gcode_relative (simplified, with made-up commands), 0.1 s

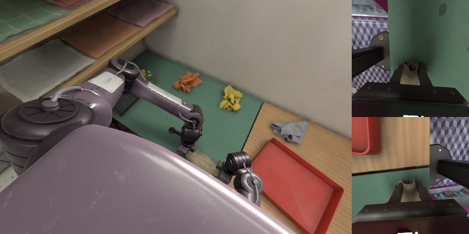R 319 -78 18, -9 0 -100, -100 -1 9, 40. L 319 125 19, -8 0 -100, 100 0 -8, 40. Base. Head 35 59. Camera 110 39 749, 42 29 -86, 57 -82 0

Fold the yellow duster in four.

T1 G91 G1 X0.3 Y-0.2 Z7.6
T2 G91 G1 X0.5 Y0.4 Z7.6
